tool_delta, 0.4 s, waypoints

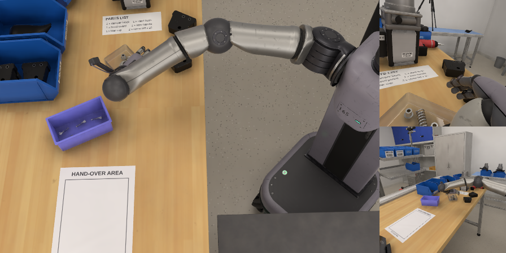R -238 1220 819, -37 77 53, 77 -7 64, 81, tips 12 -22 97, 18 99 99, 3 100 100, -11 98 98. Camera 1278, -4 90 44, 100 5 0

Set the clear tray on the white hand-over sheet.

R477498528500500500500t500505504i500493504m500493504r500496502
